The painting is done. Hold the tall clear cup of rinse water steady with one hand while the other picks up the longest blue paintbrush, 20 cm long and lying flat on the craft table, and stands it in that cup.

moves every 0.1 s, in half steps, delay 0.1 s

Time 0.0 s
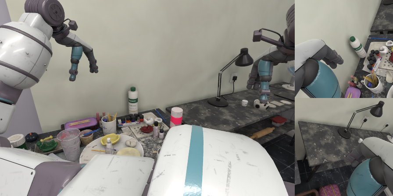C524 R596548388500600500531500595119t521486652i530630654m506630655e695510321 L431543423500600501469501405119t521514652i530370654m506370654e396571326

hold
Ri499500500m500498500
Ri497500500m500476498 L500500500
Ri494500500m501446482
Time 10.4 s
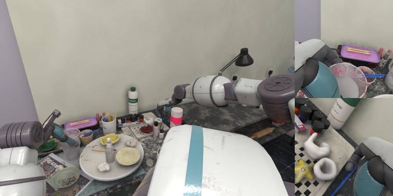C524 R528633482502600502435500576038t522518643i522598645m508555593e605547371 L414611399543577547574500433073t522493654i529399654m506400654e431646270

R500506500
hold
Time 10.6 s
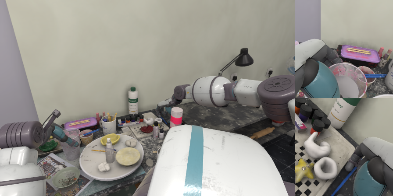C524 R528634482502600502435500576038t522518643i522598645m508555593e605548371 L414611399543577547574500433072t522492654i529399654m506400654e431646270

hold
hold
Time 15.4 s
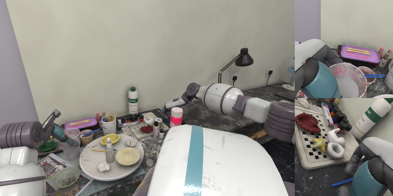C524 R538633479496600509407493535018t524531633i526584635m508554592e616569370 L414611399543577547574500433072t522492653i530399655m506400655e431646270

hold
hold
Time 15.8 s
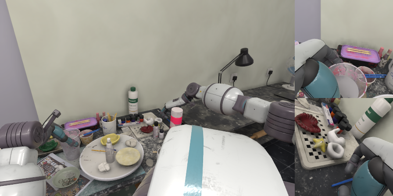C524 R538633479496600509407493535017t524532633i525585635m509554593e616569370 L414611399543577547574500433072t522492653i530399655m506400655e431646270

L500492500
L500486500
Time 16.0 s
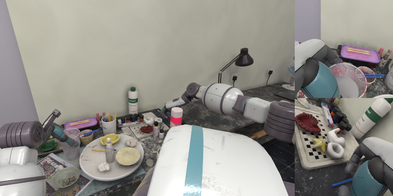C524 R538633479496600509407493535017t524532633i525585635m509554593e616569370 L414611399543577547574500433072t521492653i530399655m506400655e431646270

L500478500
L502466498500504500500
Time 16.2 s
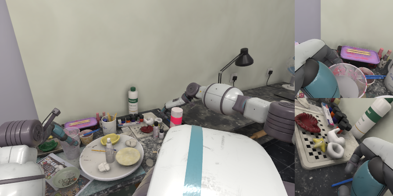C524 R538633480496600509407493535017t524532633i525585635m509554593e616568370 L414609399543577547574500433072t521492653i530399655m506400655e431645271

L506456497500506500500
L510446497500508500500
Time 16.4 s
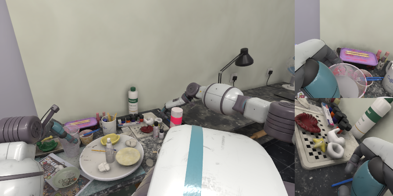C524 R538633480496600509407493535017t524532633i525585635m509554593e616568370 L414605399544577547573500431072t521492653i530399655m506400655e429644272

L515438495500510500500
R500502500 L523434492500514500500
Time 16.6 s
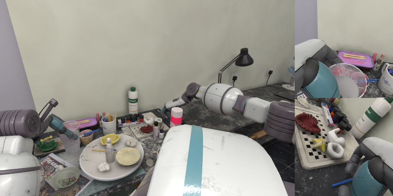C524 R538633480496600509407493535017t524532633i525585635m509554593e616568370 L415599398545577545571500429072t521492653i530399655m506400655e426641274

R500504500 L531436489500516500500
R502504500 L541442488500520500500
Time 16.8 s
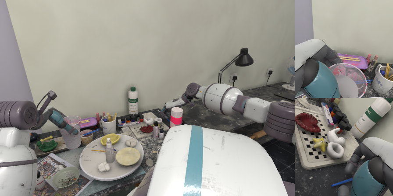C524 R538633480496600509407493535017t524532633i525585635m509554593e616569370 L418592397548577543567500426072t521492653i530399655m506400655e422638277

R502506500 L550446487500522498500
R500508498 L556452484500522498500
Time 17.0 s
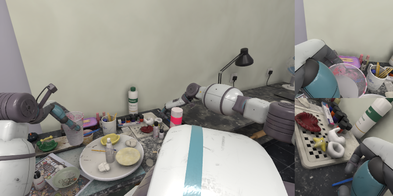C524 R538634480496600509407493535017t524532633i525585635m509554593e616569370 L423586396551577539561500421072t521492653i530399655m506400655e419635279

R500508498 L560460482500522500500
R502506500 L560468482498520500500
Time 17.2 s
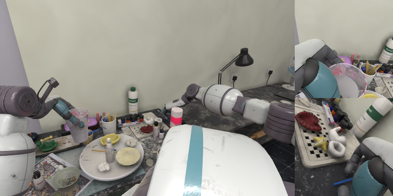C524 R538635479496600509407493535017t524532633i525585635m509554593e616569370 L430582394554577535554501416072t521492653i530399655m506400655e417633282

R502506500 L556472484498518498500
R500508498 L545476489500516498500
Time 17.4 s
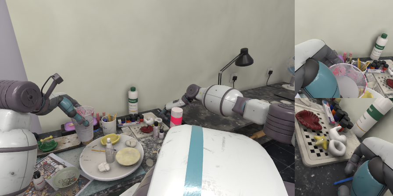C524 R539635480496600509407493535017t524532633i525585635m509554593e616570370 L437578391556577531548500412072t521492653i530399655m506400655e415631283

R500508498 L535478492500512500500
R500506500 L525482493500508500500
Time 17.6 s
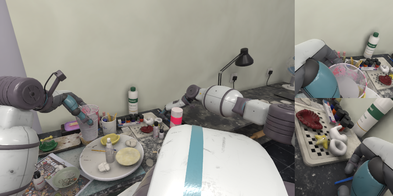C524 R539636479496600509407493535017t524532633i525585635m509554593e616570370 L441576390558577528543500410072t521492653i530399655m506400655e414630285

R500504500 L515486495500506498500
L506492497
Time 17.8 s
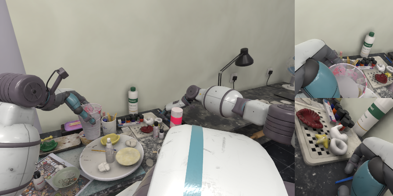C524 R539637479496600509407493535017t524532633i525585635m509554593e616571369 L444574389558577526541500409072t521492653i530399655m506400655e413628286

hold
hold
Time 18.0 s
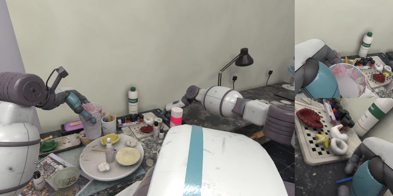C524 R539637479496600509407493535017t524532633i525585635m509554593e616571369 L444574389559577526540500408072t521492653i530399655m506400655e413628287

hold
R500502500
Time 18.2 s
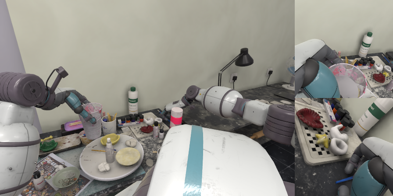C524 R539637479496600509407493535017t524532633i525585635m509554593e616571369 L444574389559576526540500408072t521492653i530399655m506400655e413628287

R500506500
hold
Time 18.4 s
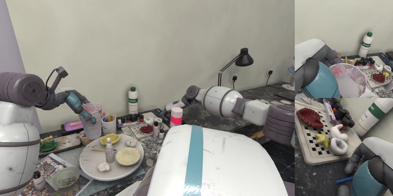C524 R539637479496600509407493535017t524532633i525585635m509554593e616571369 L444574389559576526540500408072t521492653i530399655m506400655e413628287

hold
R500504500t500503500i500497500
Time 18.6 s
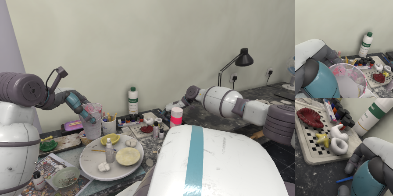C524 R539637479496600509407493535017t524532633i525585635m509554593e616571369 L444574389559576526540500408072t521492653i530399655m506400655e413628287

Rt500504500i500495500
hold
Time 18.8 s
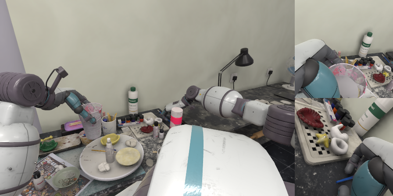C524 R539638479496600509407494535016t524533633i526583635m509554593e616571369 L444574389559576526540500408072t521492653i530399655m506400655e413628287

Rt500503501i500495500
Ri500495500
